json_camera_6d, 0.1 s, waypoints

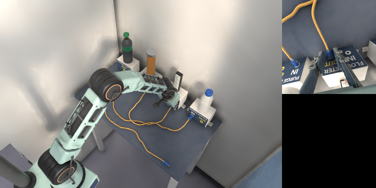R 174 61 1323, 23 33 92, -76 -53 38, 32. Base. Camera 1167, 0 -58 -82
{"arm": {"position": [0.174, 0.061, 1.323], "rotation": [-0.610, 0.781, -0.132, -0.760, -0.529, 0.378], "gripper": 0.032}, "base": [0.000, 0.000, 0.000]}

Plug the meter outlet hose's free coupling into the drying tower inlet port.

{"arm": {"position": [0.172, 0.059, 1.317], "rotation": [-0.611, 0.780, -0.134, -0.760, -0.530, 0.377], "gripper": 0.032}, "base": [0.000, 0.000, 0.000]}
